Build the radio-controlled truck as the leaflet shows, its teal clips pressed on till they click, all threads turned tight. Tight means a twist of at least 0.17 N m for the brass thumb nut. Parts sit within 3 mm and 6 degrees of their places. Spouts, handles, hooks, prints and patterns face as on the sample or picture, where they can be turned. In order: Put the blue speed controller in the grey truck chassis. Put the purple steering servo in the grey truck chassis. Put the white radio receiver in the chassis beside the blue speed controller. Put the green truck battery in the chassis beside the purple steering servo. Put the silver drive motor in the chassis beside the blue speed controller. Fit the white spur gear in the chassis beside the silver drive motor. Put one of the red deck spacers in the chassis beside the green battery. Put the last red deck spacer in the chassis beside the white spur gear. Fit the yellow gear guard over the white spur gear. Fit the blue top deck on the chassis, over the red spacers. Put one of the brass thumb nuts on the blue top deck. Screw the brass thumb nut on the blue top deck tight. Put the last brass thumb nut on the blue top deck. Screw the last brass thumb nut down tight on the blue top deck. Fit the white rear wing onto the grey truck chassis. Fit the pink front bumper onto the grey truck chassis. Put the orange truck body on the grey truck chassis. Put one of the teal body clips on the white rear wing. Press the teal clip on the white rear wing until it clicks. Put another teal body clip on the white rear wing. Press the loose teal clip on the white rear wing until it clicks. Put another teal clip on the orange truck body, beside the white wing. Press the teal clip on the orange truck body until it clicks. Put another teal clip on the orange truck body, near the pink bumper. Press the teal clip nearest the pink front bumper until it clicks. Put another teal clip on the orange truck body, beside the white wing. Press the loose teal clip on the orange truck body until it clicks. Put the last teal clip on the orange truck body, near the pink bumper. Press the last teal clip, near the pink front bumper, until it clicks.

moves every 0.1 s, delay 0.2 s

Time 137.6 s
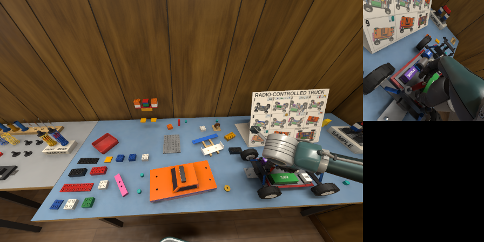C542 R595618314504600500595496530029t515525624i524569625m506568625r490540563l478539556e622544248

R498491500r500500502
R499482500l500499501
R499473499l500499501
R498467500500499500500
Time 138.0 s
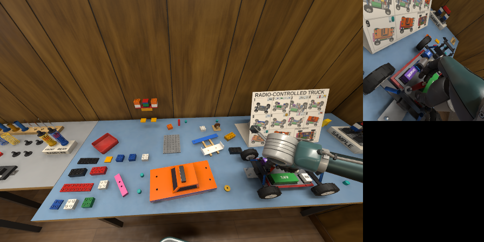C542 R595617314504600500595496530029t515525624i524569625m506568625r490540565l479540558e621543248

R489464508500496500500
R479467518500492499500
R467480528500487499500
R460492534500484500500e484486535
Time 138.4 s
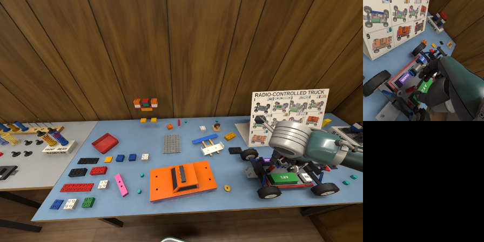C542 R594605316504600501595496532029t515525624i524569625m506568625r490540566l479539559e621540246

R457501535500483500500e482489537
R458503535500483500500e480493537
R458506535500482500500e480497535
R457507535501482501500e479499533
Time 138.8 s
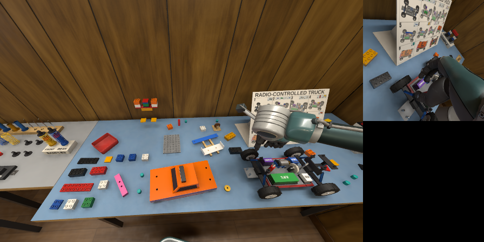C542 R579599329504600501586496551029t515525624i524569625m506568625r490540566l479539559e615534260

R457509534501483501500e478502532
R457509534501483501500e477504531
R458509534501483500500e476505530
R458508534501483500500e475506528
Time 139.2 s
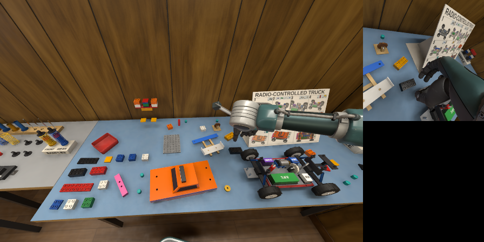C542 R562602343503600502571496571029t515525624i524569625m506568625r490540566l479539559e605533275

R458509534501483500500e475507526
R458509535501483501500e474509525
R459509535501483501500e473511524
R459510534501482501500e473512522
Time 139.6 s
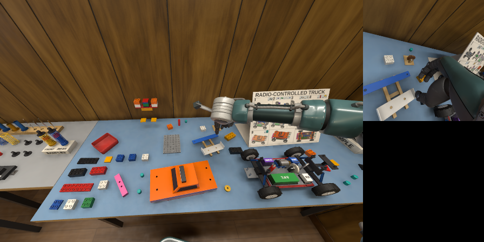C542 R544606358503600503551496586029t515525624i524569625m506568625r490540566l479539559e594535287

R459509534501482500500
R459509534501483500500
R458509534501483500500
R459509535501483501500e466517518
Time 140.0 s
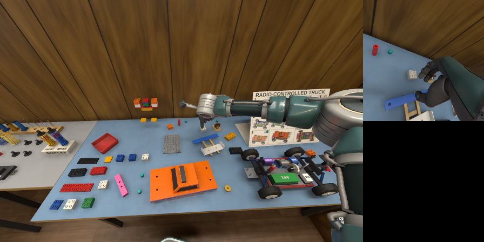C542 R527610372502600503528496596029t515525624i524569625m506568625r490540566l479539559e583539297

R459509535501483501500e462516517
R460510534501483501500
R464512530501485500500
R470514526501487500500
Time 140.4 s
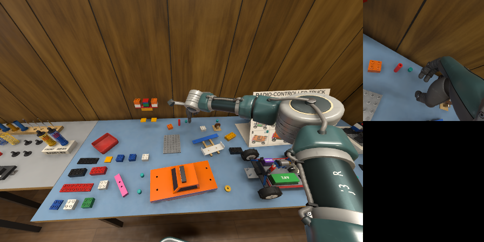C542 R510614387500600504504496600029t515525624i524569625m506568625r490540566l479539559e568545304

R480515517501492500500
R490515508501496500500
R498509502
hold
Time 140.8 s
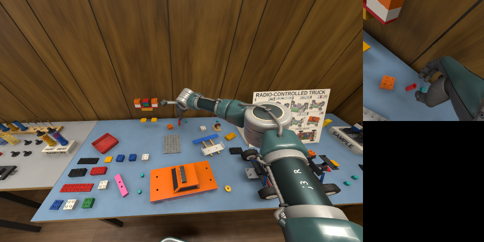C542 R497620397500600504485496599029t515525624i524569625m506568625r490540566l479539559e554555308

R501500499
hold
hold
hold
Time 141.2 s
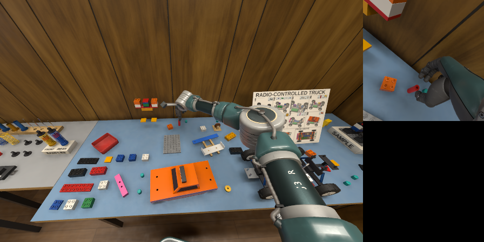C542 R497622398499600505484495599029t515525624i524569625m506568625r490540566l479539559e552557308

hold
R500500498
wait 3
R499506498500499500500
R499512498
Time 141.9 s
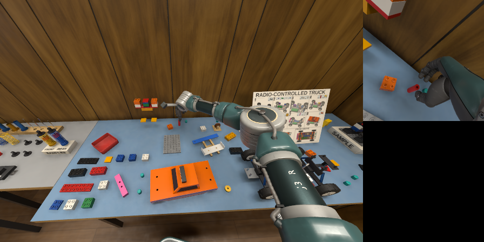C542 R497623398499600505484495599029t515525624i524569625m506568625r490540566l479539559e553557308

R499515498499500500500
R499513498
R499508498
hold
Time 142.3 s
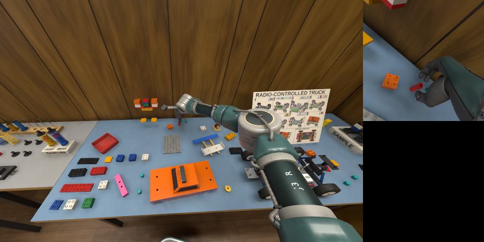C542 R497627398499600504484496599029t515525624i524569625m506568625r490540566l479539559e552559308

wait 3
Rt500502500i500497500m501498500
Rt500505500i500495500m501496500
Ri500495500
Rt500504500i500495500m500496500
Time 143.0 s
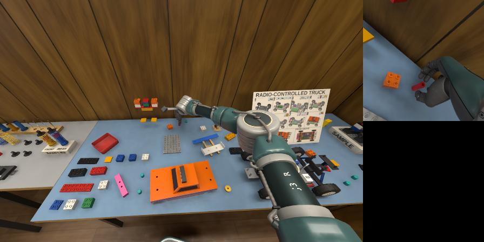C542 R497629398499600504484496599027t515526624i524567625m506567625r490540566l479539559e552561308

Rt500504500i500495500m500496500
Ri500495500m500496500
Rt500504500i500494500m500496500
Rt500504500i500494500m500496500
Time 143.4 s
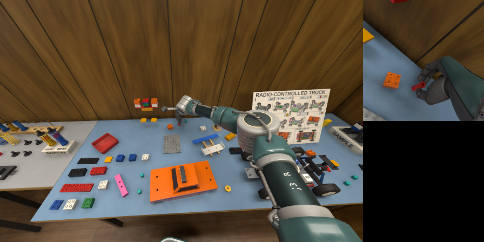C542 R497629398499600504484496599015t515531624i524561626m507562625r490540566l479539559e552561308

Rt500504500i500494500m500496500
Rt500499500i499494500m500495500
Rt501503499i499498499m499499499
Rt501509497i499497498m499498498r500500498l500501498
